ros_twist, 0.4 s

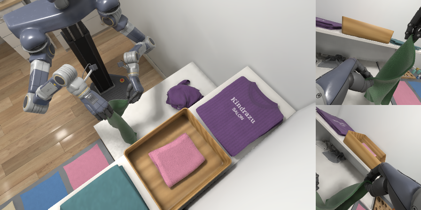R 596 -100 470, 23 6 -97, 94 26 24, 0, tips 14 43 122, 22 56 125, 4 56 125, -13 51 122, -27 53 109. L 536 22 318, 28 -75 -60, -96 -25 -13, 0, tips 15 -35 125, 20 -50 125, 5 -50 126, -13 -47 122, -27 -49 109. Base. Camera 963 -87 1286, -30 21 -93, 58 81 0

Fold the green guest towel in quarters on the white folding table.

right_twist: {linear: {x: 0.025, y: -0.018, z: -0.010}, angular: {x: 0.02, y: -0.05, z: 0.00}}
right_gripper: {position: 0.000}
right_thumb: {thumb_x: 0.000, thumb_y: 0.000, thumb_z: 0.000}
right_index: {index_x: 0.000, index_y: 0.000, index_z: 0.000}
right_middle: {middle_x: 0.000, middle_y: 0.000, middle_z: 0.000}
right_ring: {ring_x: 0.000, ring_y: 0.000, ring_z: 0.000}
right_little: {little_x: 0.000, little_y: 0.000, little_z: 0.000}
left_twist: {linear: {x: 0.053, y: 0.077, z: 0.059}, angular: {x: 0.46, y: -0.11, z: -0.12}}
left_gripper: {position: 0.000}
left_thumb: {thumb_x: 0.000, thumb_y: 0.000, thumb_z: 0.000}
left_index: {index_x: 0.000, index_y: 0.000, index_z: 0.000}
left_middle: {middle_x: 0.000, middle_y: 0.000, middle_z: 0.000}
left_ring: {ring_x: 0.000, ring_y: 0.000, ring_z: 0.000}
left_little: {little_x: 0.000, little_y: 0.000, little_z: 0.000}
cmd_vel: {linear: {x: 0.000, y: 0.000}, angular: {z: 0.000}}
